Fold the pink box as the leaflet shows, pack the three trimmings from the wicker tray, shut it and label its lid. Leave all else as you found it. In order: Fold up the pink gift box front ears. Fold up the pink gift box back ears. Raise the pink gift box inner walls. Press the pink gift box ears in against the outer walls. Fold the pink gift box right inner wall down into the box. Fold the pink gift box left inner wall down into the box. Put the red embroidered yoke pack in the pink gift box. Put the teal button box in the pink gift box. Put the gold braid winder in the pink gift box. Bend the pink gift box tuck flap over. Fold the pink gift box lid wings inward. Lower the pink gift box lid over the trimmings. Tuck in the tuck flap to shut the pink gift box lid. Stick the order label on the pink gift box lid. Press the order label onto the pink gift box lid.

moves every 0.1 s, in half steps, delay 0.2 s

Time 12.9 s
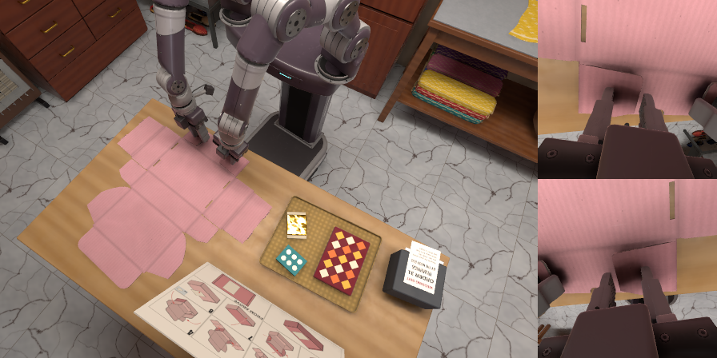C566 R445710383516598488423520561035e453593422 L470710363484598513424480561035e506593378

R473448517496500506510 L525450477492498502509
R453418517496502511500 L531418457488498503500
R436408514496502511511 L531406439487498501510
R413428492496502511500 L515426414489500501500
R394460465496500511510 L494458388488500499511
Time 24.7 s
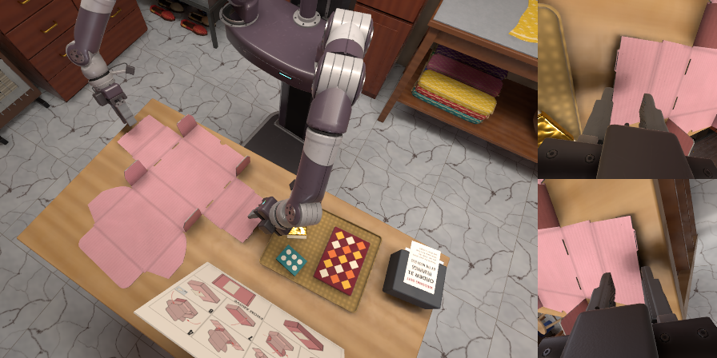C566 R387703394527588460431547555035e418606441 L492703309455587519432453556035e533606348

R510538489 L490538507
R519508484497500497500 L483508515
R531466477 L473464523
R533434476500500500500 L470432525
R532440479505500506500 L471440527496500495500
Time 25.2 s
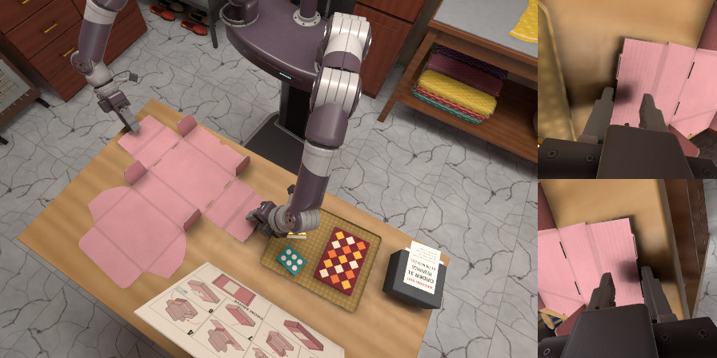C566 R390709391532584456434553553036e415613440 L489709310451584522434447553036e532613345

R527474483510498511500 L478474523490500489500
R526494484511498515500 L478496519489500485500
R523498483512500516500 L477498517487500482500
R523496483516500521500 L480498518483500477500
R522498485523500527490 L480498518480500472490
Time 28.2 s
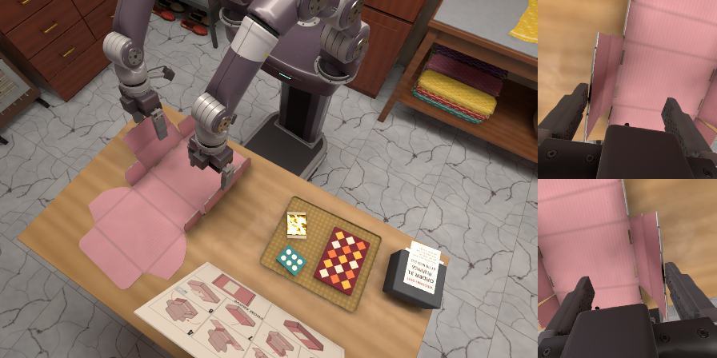C566 R416674370493597478422508562094e452580431 L463675332481598489423492563094e516580379

R499502498500500500500
hold
hold
L503498503
hold
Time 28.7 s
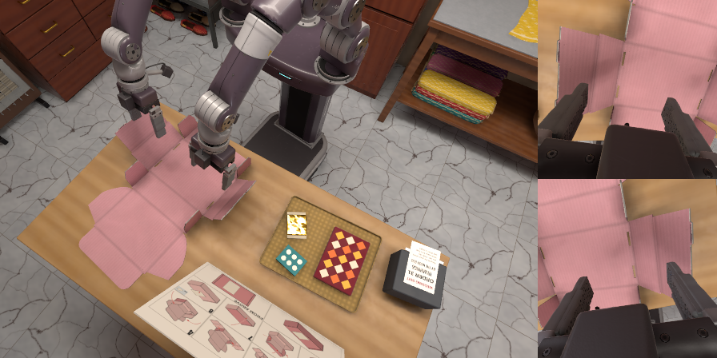C566 R416674370493597478422508562094e452580431 L463675331481598489423492563094e516580379

R510500513500502500482 L494502507500512500500
R528502536501502502500 L481506520498536496500
R547506564503500505464 L467512533498556492500
R564512585503500505500 L458516542498562490500
R568530590503500505482 L453524546496564491496
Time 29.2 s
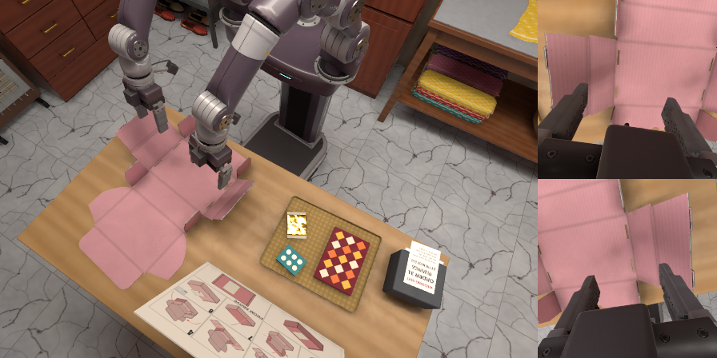C566 R420675374492597479422507563062e454579433 L460676334481598492434494575094e515581379

R564558581504502505500 L452532544496562491500
R549570559504502505482 L459542539498562490500
R532564536504500505500 L466554531498562490500
R517542518 L475560523498562492500
R509518509501500502500e498508486 L485566516497562493500
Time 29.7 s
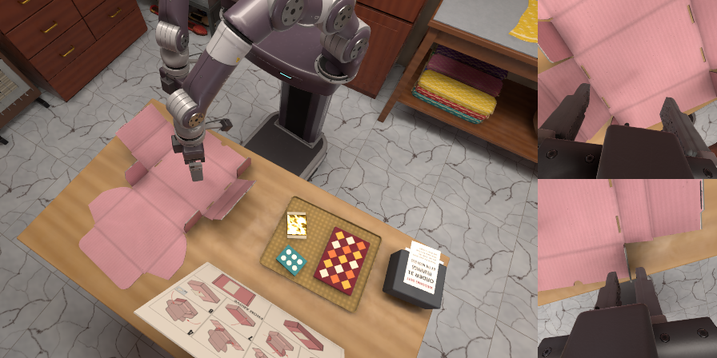C566 R435687393487597481423502563022e462575441 L449684344488599498485500599090e504588380

R504502505e498500492 L493566510497562493497
R503498501 L499566507497562493497
L501556506498562490500
L502542504496562491500
L501526502497548495500
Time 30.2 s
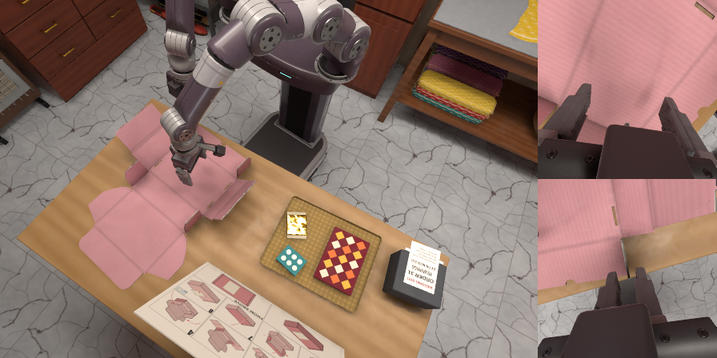C566 R436691394486597482423500563022e461576438 L446702347496600501540501591087e495601378

L501510502499524498500
hold
hold
hold
R502518499 L503518501
R504536498500500500493 L504538500500502500500
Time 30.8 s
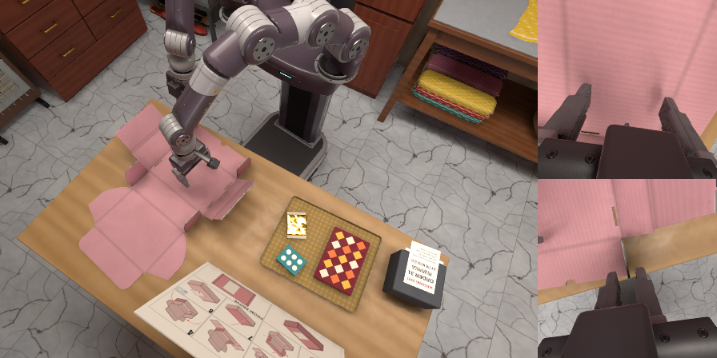C566 R436691394486597482423500563022e461576438 L446707348500600500564500577087e492606377

R504540498 L504540498
R504532498500500500494 L502526499
R503520501 L501516502
R501510502500500500497 L503518503
L503522503
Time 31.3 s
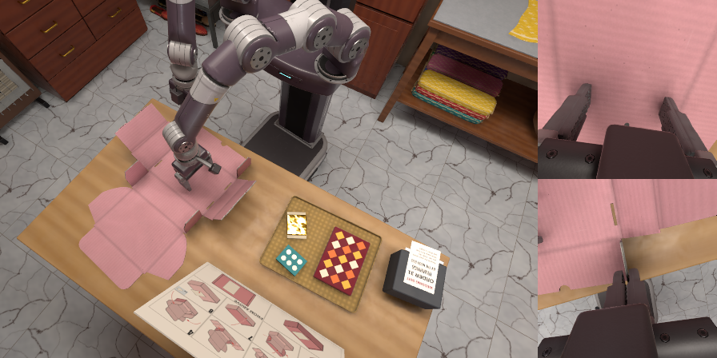C566 R436699394486597482423500563007e460581434 L446713347500600500565500576087e491611376

R497502499 L503526503
R490494492503500501497
R480484481505500497500
R465476463507500497500
R456474448505500497500
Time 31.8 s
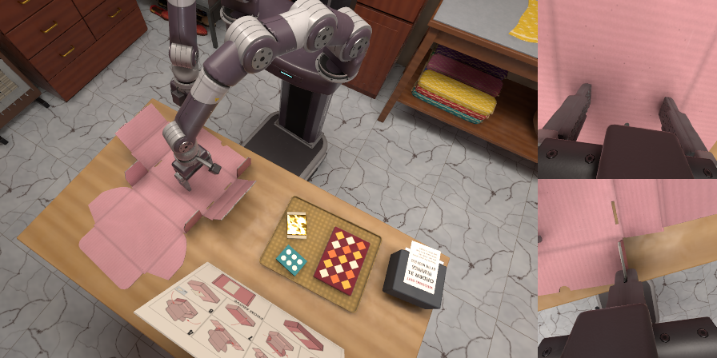C566 R436699393487598483423500563002e458582431 L446713347500600500565500576087e490612376

R451482437502502499500 L506526504500502500503
R452494434502504499500 L507526506500502500503
R454510433502504499500
R458524438502504499500
R465536443504504498500
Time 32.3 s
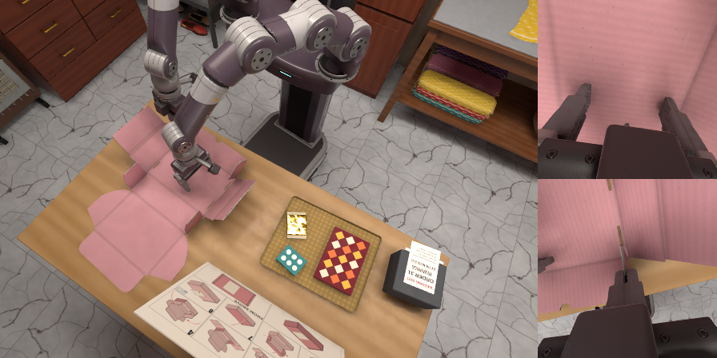C566 R428696383493599491421500562003e453585426 L445713347500600500564500576088e490612375

R471544452502506499500
R481542463500506500500 L508526507500500500500
R489538476500506500500
R498530486
R504524494496504502521
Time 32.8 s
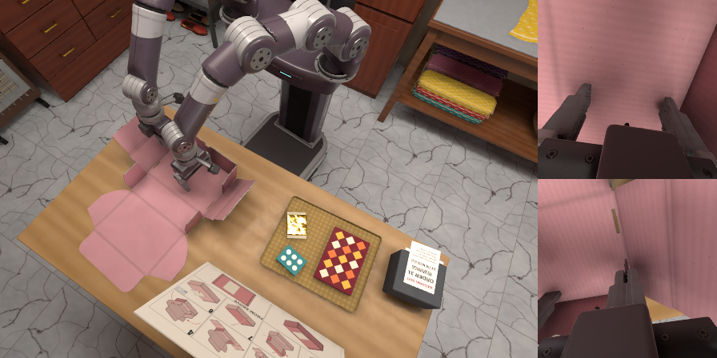C566 R419701372497600497421500562003e447597417 L445713347500600500565500576087e490612376

hold
R506516504499504503500
R499498498
R499494498
R490480489496500502500
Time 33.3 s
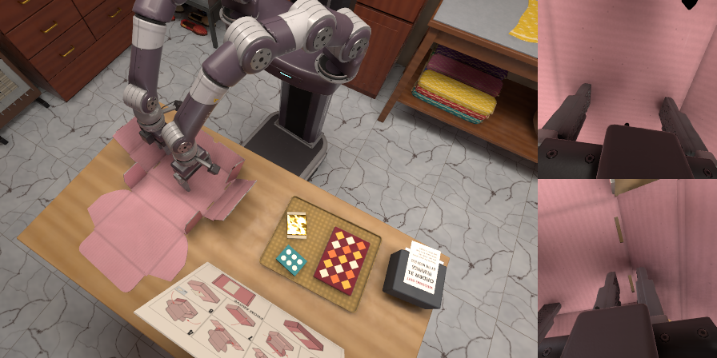C566 R419706370497600496422500563024e446601415 L445713347500600500565500576087e490612376

R478464477495500504500
R464454461495500504500
R456458448495500504500
R446476437494500505500
R444498431494500505500
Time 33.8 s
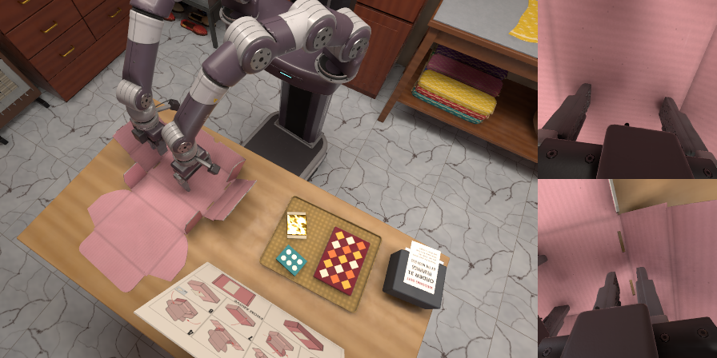C566 R414700365495600494423500563024e445599416 L445713347500600500565500576087e490612376

R446514435494500505500
R450518439494500505493
R461516454494500505500
R473510466493500503500
R484506479495500503493
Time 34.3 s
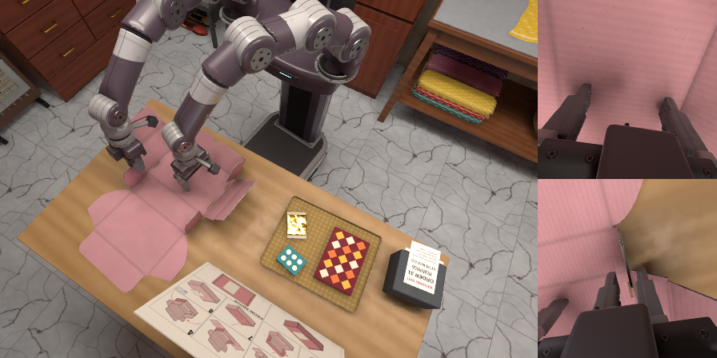C566 R400699349491599489423500563023e440615409 L445713347500600500565500576088e490611376

hold
R499502498
hold
R501500502500500500497
hold
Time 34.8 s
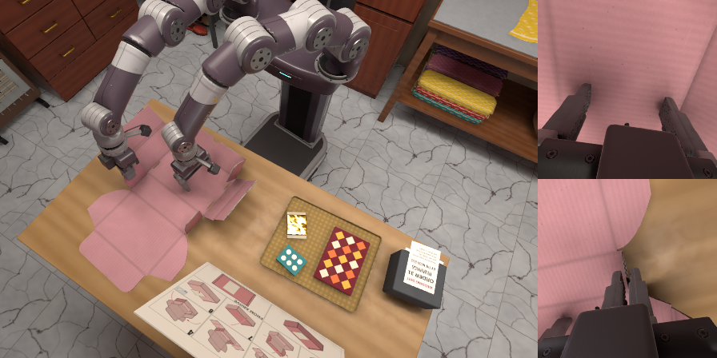C566 R396700344489598486423500563010e438623407 L445713347500600500565500576088e490611376

R501500502500500500497
hold
hold
hold
R500494504500504504500
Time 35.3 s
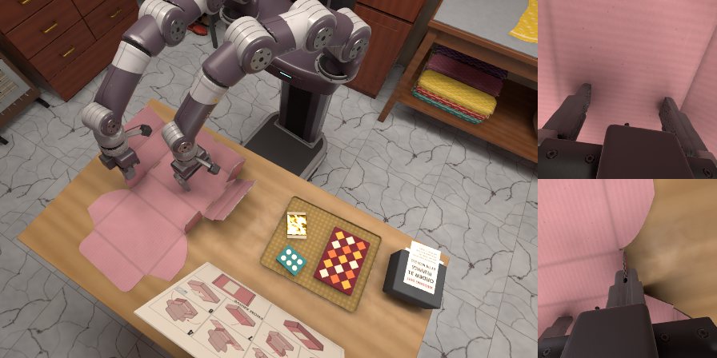C566 R396700344490598486422501562002e438622408 L445713347500600500565500576088e490612376

R507486515496504506500
R517476527492504510500 L509526505
R531470543489502510500
R542472553489502510500
R548480557489502510500
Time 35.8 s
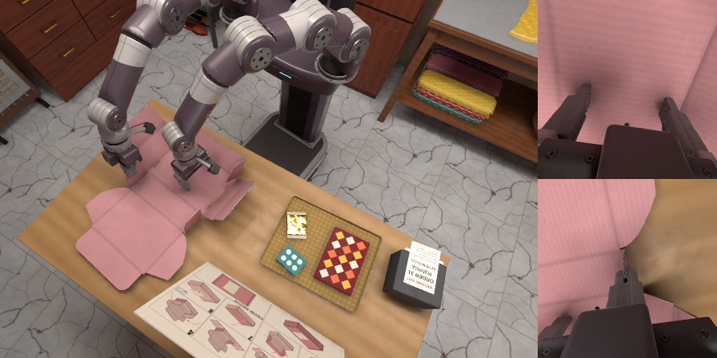C566 R398699346485597481422500563002e440613410 L445713348500600500566500575088e491611376

R549494554489500510500
R550506550490498507500
R546516543492498506500
R543522535495498503500
R540530530496498502500
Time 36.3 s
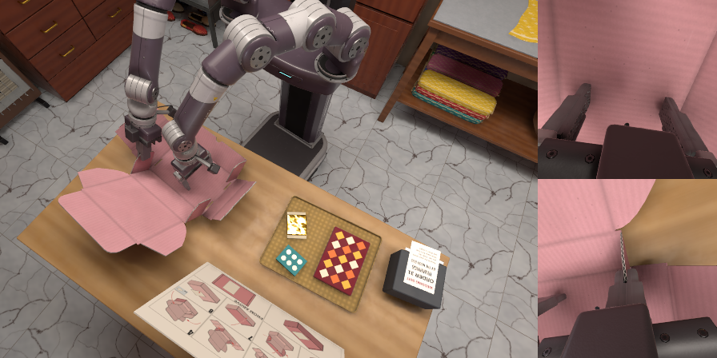C566 R407697358473591468423499564003e448596419 L445713348500600500567500575088e490611376

R538534529496498500500e515510513 Le497518497
R534540526496496500500e514518516 Le494510496
R530540521497496499500
R523532516
R513518505
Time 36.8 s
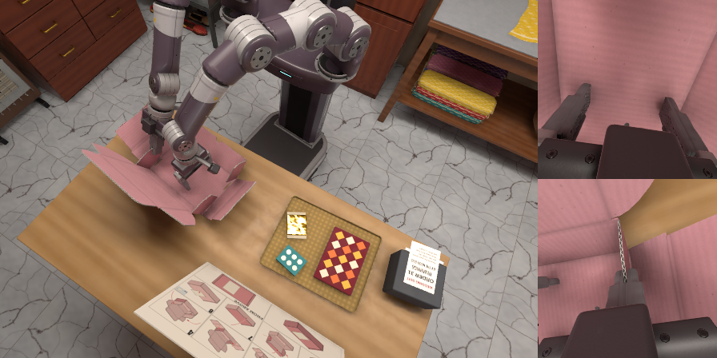C566 R413701364466585460424499565003e454599426 L445713348500600500567500575088e490611376

hold
hold
hold
L511500504
L516472510
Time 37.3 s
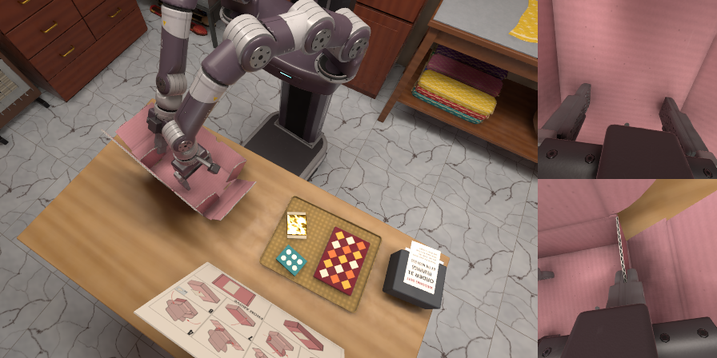C566 R414703366464584459424499565002e456602429 L445713348500600500566500575088e490611376

L518432516
L522404523
L535400523
L550410519
L575434509
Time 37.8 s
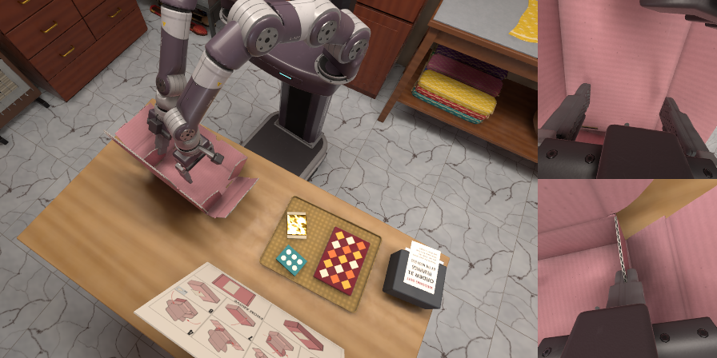C566 R415704366465585459423499564002e456602429 L450699352499600500565501576089e497595381

L595460500
L601482491
L594492483
L570500474
L546506470
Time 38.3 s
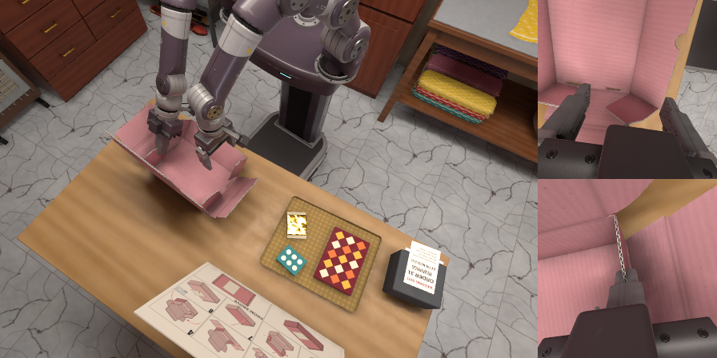C566 R415704366465585459423499564002e456602429 L468687352499600500564501576089e509582383

L525504477
hold
hold
hold
L497524508500496500500
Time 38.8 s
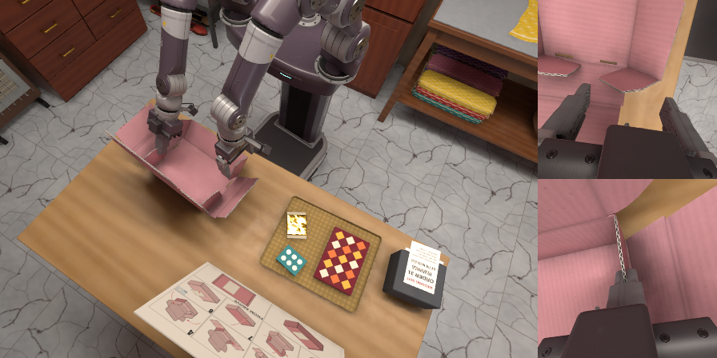C566 R415704366465585459423499564002e456602429 L479688347499600500564500576089e514581380

L494548511500494500500
L492552506
L490538493500498500500
L484512481498498501500
L478490471496500502500
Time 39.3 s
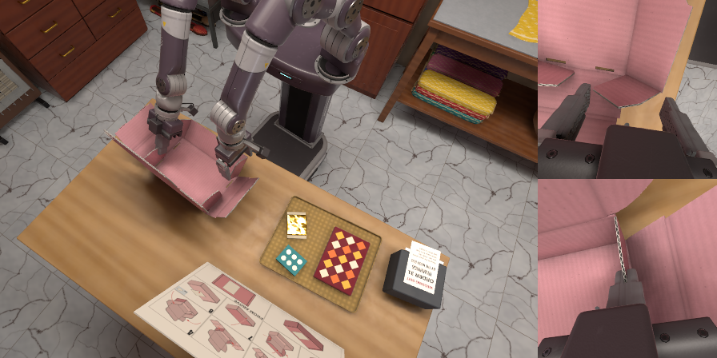C566 R415704366465585459423499564002e456602429 L478695348500600500562500578089e511585378

L472480462492500506500
L466484456489500510500
L465494452487500510500
L466506454489500510500
L475518465500500500500
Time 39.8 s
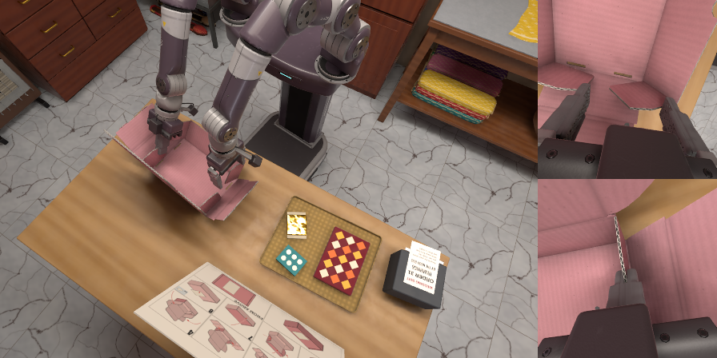C566 R415704366465584459423499564002e456602429 L470694339496600495562506578089e509588375

L484524479510500493500
L487526486510500493500
L489526494505500496492
L493524499
R504512500501498497511 L494526501495500504474
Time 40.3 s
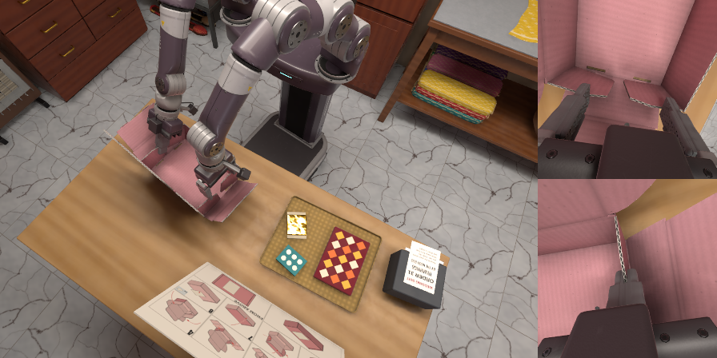C566 R415704366466585460423499564002e455601428 L466695333500600500562500578090e505595370

L497528499
L500526500
hold
hold
L503526507502500499479
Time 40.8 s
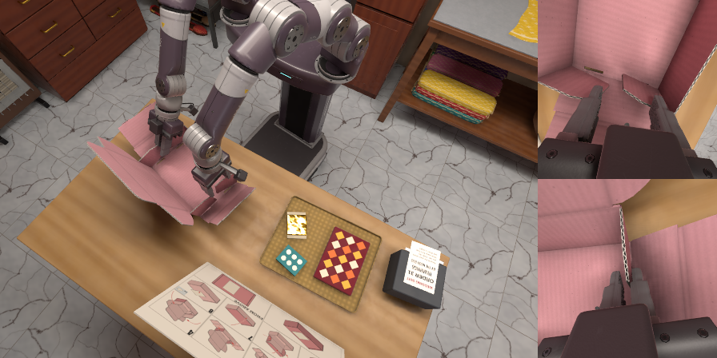C566 R415705366467585460422500563013e455602428 L464696333500600500562500578061e504596370

L505526511
L503520505499500503500
L503520505
hold
hold
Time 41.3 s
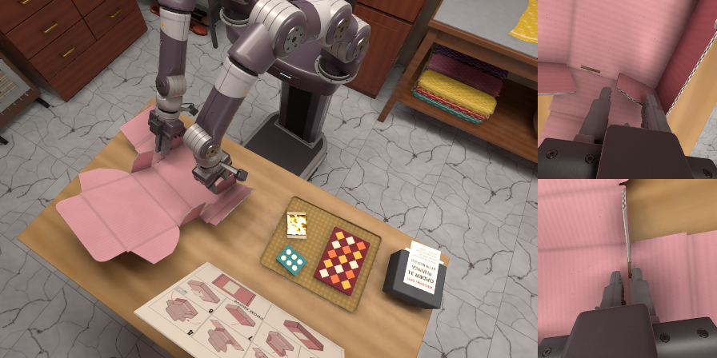C566 R416705366467586460422500563013e455602428 L465697334501600500562499578040e504596371

hold
hold
R499484498505502496511 L502520504
R499470498509504491500 L502520504497500503500
R497464499513504490500 L499518503494500507505
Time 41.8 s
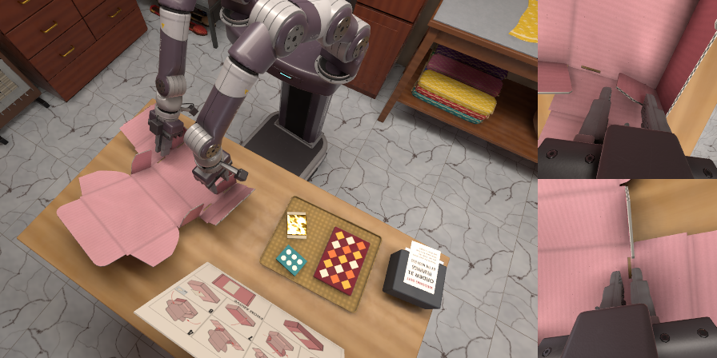C566 R415704366468586461423500564024e454600427 L465697334501600500562500578040e504596371

R492466497511504490500 L498518501
R489468494510504493500 L501518502495498504500
R486466489508504494500 L500518500494498505500
R487462486508502494500 L498516501493500508500
R478464477509504491500 L497516499493500508508
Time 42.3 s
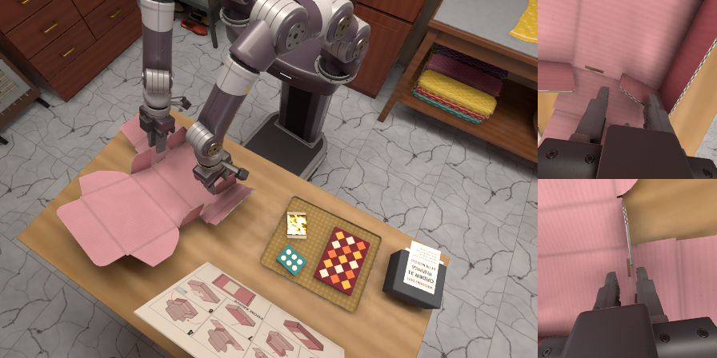C566 R414697365474592470425500566024e450589419 L464696333498600497562504578046e505595371

R458470458514506487500 L494514496489500510500
R450478450517506485500 L497514499489500510509
R461484459518506483500 L497512497487500510500
R477490475514504487500 L499512498489498510509
R491496491508502494500 L498510496490498511500
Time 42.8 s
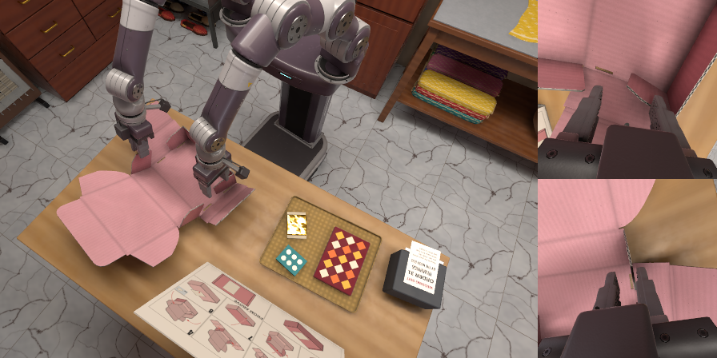C566 R405689357483597482428500569024e446593417 L463695332492599490562513578061e506593373

R497498499 L500512500491500509508
L500512500491500509500
L503514503494500505505
R501500502 L503516503
hold
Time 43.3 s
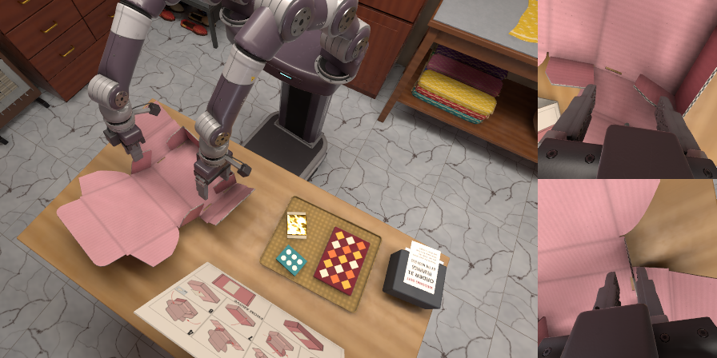C566 R403688355488598488429500570024e443600414 L462694330486597482561523576079e507590375

hold
R495516504
R492532506500502500493
R494534505
R499526503500500500493
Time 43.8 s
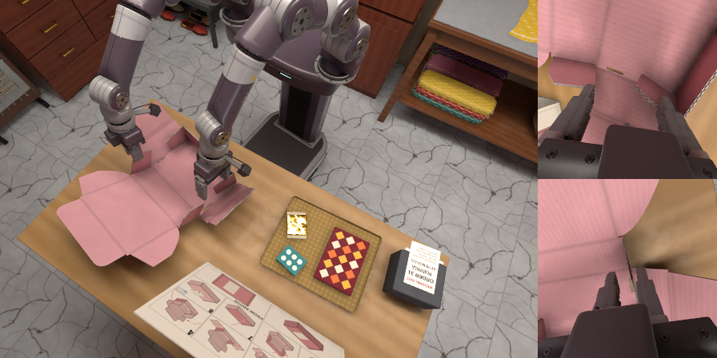C566 R402691355488598488429500570022e442600414 L462694330486597481561524576079e507590375

R500514500498500501500
R500508500498500501497
hold
R503502503500500500497
R512504512497500503500
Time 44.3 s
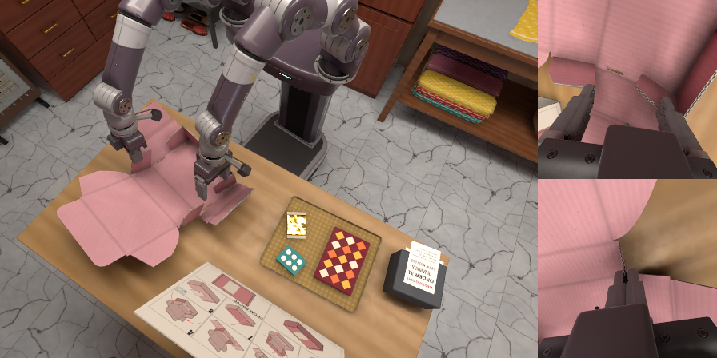C566 R401696355487598487429500571005e441603413 L462694330486597481561523576079e507590375

R519506522493502508500
R532510536492500510500
R543516544490500511500
R549526548490498511500
R548538546493498510500
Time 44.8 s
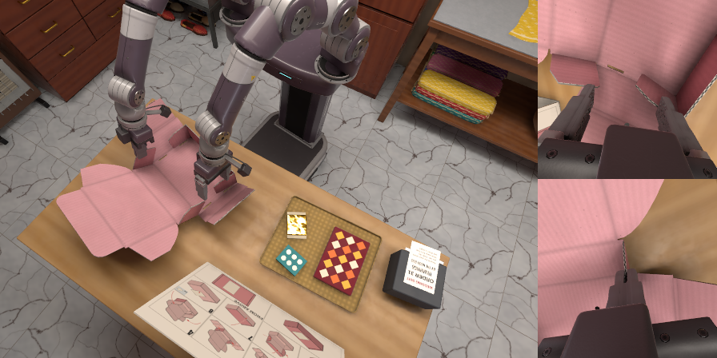C566 R405695359479596480430500572002e444596415 L462694331486597482561523576080e507590375

R543544540494496507500 L503518501499498503500
R537548532496496506500
R531548525497498503500
R526548523498498501500
R518540516499496498500
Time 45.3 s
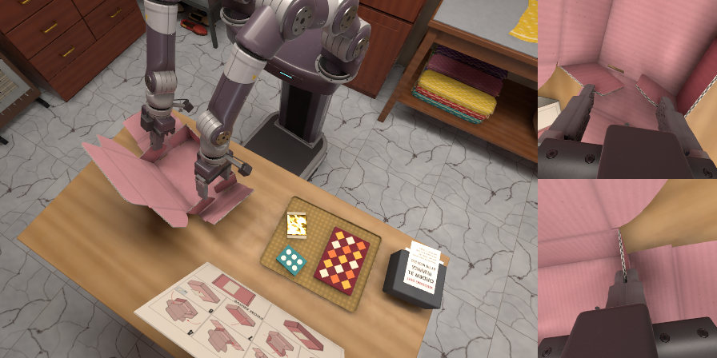C566 R414699367468589469430500572003e450590419 L462694331485597481561524576079e507590375

R510528508
hold
hold
L503524501510500493500
L502528499520500486500
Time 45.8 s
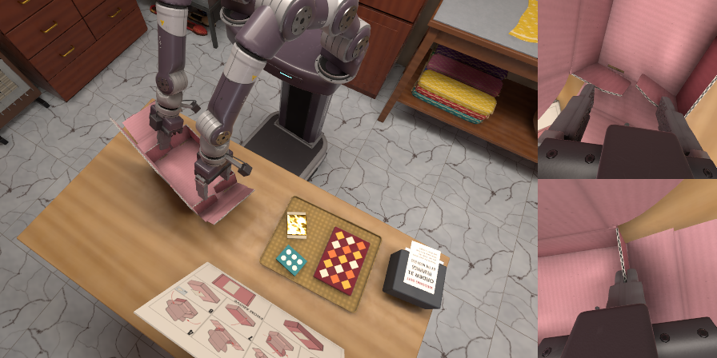C566 R416703370466588467430500571002e454595424 L462694331486597481560523576079e507590375

L502532499525500482500
L503530501521502484500
L503526503513508490500
L505522502505512496495
L505522502502514499500
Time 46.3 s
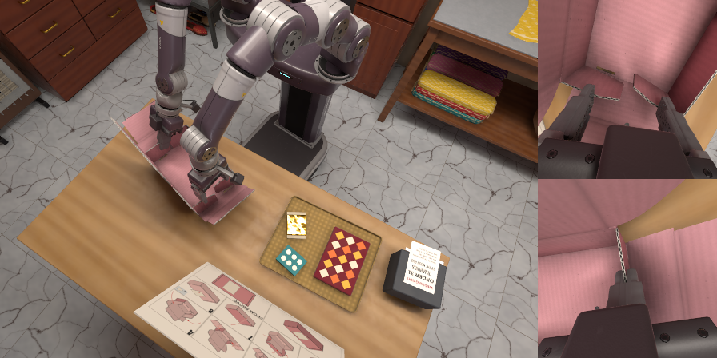C566 R416703370466588467430500571002e454595424 L462696330499600499563502578080e503598370

L506522504502516499500
hold
hold
hold
R502512499503500497511
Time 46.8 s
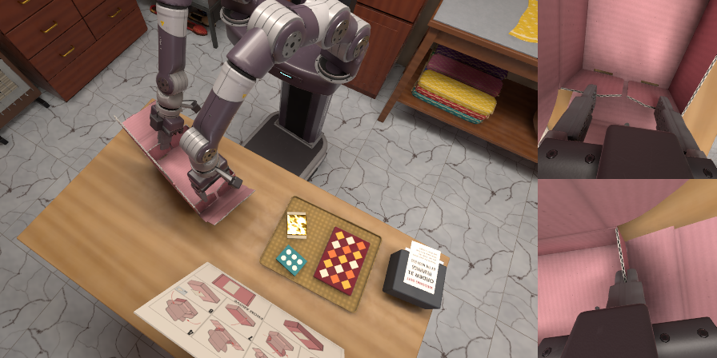C566 R416703370466588467430500571002e454595424 L462696331499600499570501572075e503598369

hold
hold
hold
R500498500
R497490497502500495500
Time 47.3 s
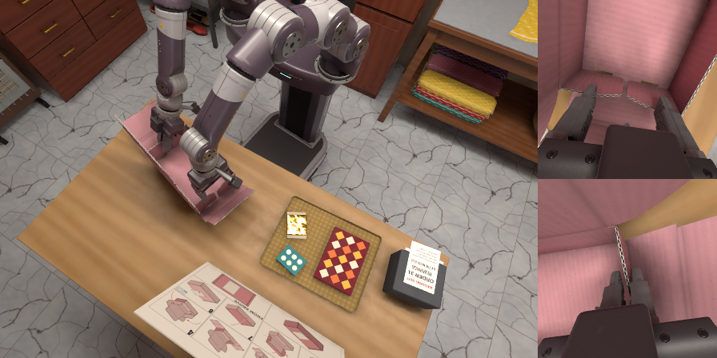C566 R416705370467589468430500571013e453596422 L462696331499600499570501572074e503598369

R495480494505500491500
R494476492506500489500
R490476492505500491500
R488474492504500489500
R490470492500500487500
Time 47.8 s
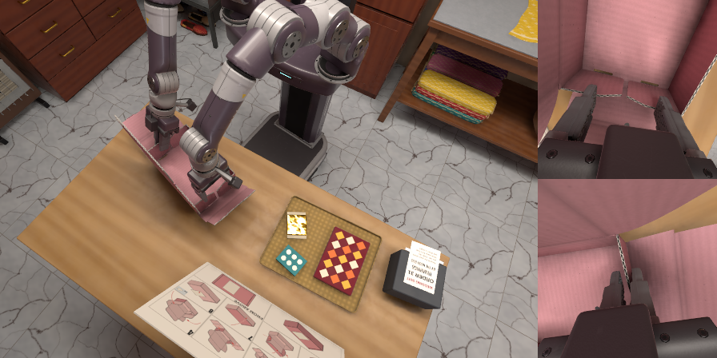C566 R415701369474592471430502571013e449589418 L462696331499600499570501572074e503598369

R493468490499500483500
R493466490499500483500
R493466490498500481500
R494468492498500481504
R488470512495502476500
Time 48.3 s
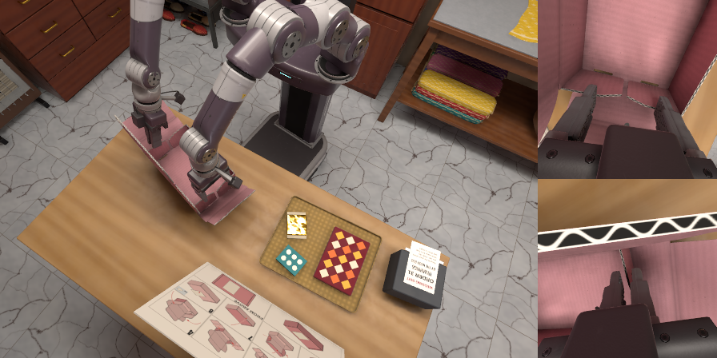C566 R413694367486595472431511572013e447587422 L462696331499600499570501572074e503598369

R477470541490504469507
R471474566482504466500
R471486580474502472507
R473494585471502476500
R473494585469502477504
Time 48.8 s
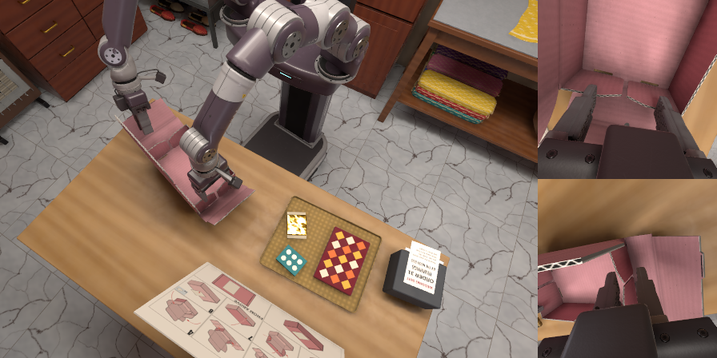C566 R408686379510591459439538569031e437583434 L462696331499600499570501572074e503598369

R469496580469502477500
R461496578468500478500
R458512566477498484500
R457532551
R467546529499500498500
